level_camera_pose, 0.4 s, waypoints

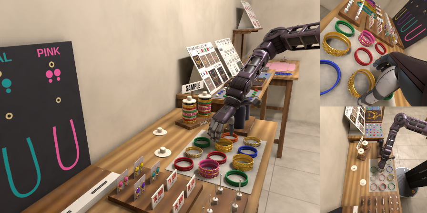R 226 400 800, 0 100 0, -81 0 -58, 74, tips 13 -4 105, 18 83 105, 3 82 105, -10 83 102, -24 83 88. Base. Camera 454, -1 32 95, 100 4 0
R556600450500600500419500442074t500500500i500500500m500500500r500500500l500500500 B500500500

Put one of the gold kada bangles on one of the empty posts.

R556606450500600500419500442073i500499501
